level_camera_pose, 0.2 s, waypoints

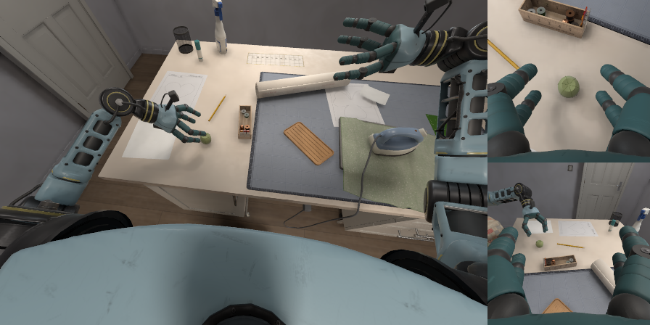R 232 213 403, -95 15 29, 27 -11 96, 112, tips 19 -66 131, 19 66 131, -19 66 131, -19 -66 131. L -162 442 366, 69 69 22, 31 0 -95, 71, tips 19 44 131, 19 -44 131, -19 -44 131, -19 44 131. Camera 534, 0 89 46, 100 0 0
R558553351405515529527489596112t500500500i500500500m500500500r500500500 L459610342569569522531500405071t500500500i500500500m500500500r500500500

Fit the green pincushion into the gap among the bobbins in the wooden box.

L465619343568569523532500405042t500487499i500515499m500515499r500485499
